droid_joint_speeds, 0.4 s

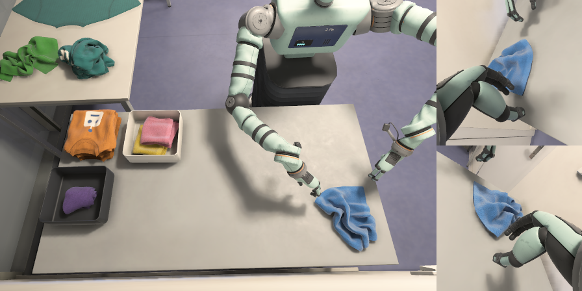R joints 64 29 -29 73 81 -75 5, 659 -72 837, 7 9 -99, 64 76 11, 38, tips 13 14 105, 18 64 105, 4 64 105. L joints 116 60 -127 94 110 -15 13, 605 186 840, 0 0 -100, -79 62 0, 36, tips 13 -15 104, 18 -64 105, 3 -64 105. Torso joints 174. Base. Camera 923 -379 1797, -42 -1 -91, 3 100 -3

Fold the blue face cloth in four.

[0.13, -0.20, -0.02, -0.38, 0.00, 0.15, -0.31, 0.53, 0.000, 0.000, 0.000, 0.000, 0.000, 0.000, 0.000, 0.000, 0.000, -0.47, -0.07, 0.57, -0.36, 0.34, -0.27, -0.61, 0.55, 0.000, 0.000, 0.000, 0.000, 0.000, 0.000, 0.000, 0.000, 0.000, 0.000, 0.000, 0.000, 0.000]
